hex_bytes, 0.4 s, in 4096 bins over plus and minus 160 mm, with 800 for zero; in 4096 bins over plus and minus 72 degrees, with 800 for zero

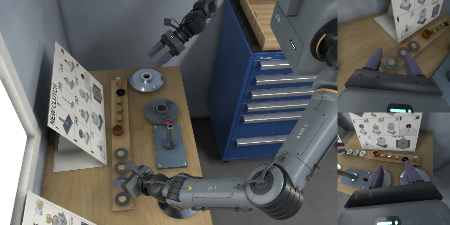R -29 872 1050, -74 57 -36, -44 0 90, 58. L -127 1001 594, -65 55 52, 62 0 78, 62. Base. Camera 1073, 2 75 66, 100 -3 0

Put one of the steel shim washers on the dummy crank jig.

800800800800800800620678800925806812809572800800800
